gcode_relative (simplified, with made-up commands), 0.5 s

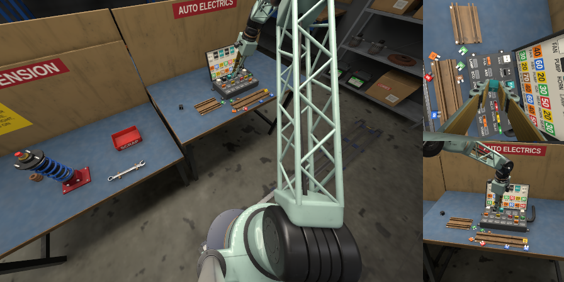R 1059 -69 1007, 15 18 -97, 97 18 18, 26. Base. Camera 52 203 1585, 57 -5 -82, -9 -100 0

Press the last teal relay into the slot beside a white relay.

G91 G1 X64.1 Y-31.9 Z-0.2 A-25.8 B-1.4 C6.5 S17.1
